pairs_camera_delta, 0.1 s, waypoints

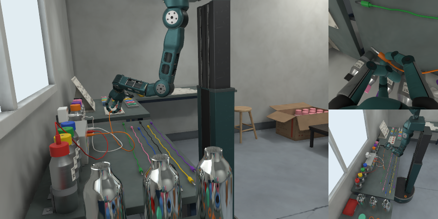R -321 4 1631, -37 81 46, -17 42 -89, 21, tips 0 30 107, 12 7 152, -12 7 152. Base. Camera 447, -5 -98 -20

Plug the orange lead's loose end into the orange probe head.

position x=-13 y=-17 z=-16 rotation rx=-6.5 ry=+3.6 rz=+8.3 grip=-15 thumb thumb_x=+0 thumb_y=+0 thumb_z=-2 index index_x=-15 index_y=-8 index_z=-9 middle middle_x=+15 middle_y=-8 middle_z=-9 | base forward=+0 left=+0 turn_left=+0.0
